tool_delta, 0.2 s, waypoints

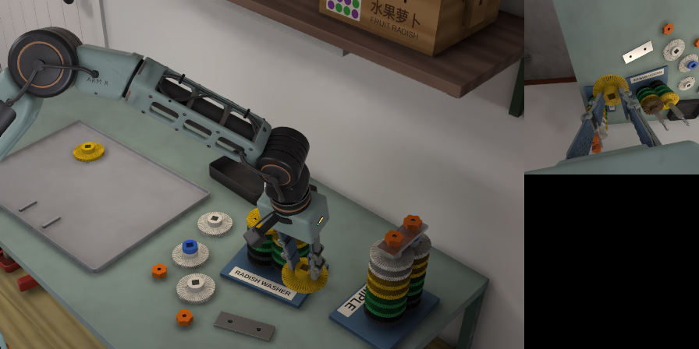R 75 881 935, 16 96 23, -84 1 54, 32. Base. Camera 1116, 0 59 80, 100 0 0

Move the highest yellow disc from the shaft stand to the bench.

R521492548501500500468 B500500500
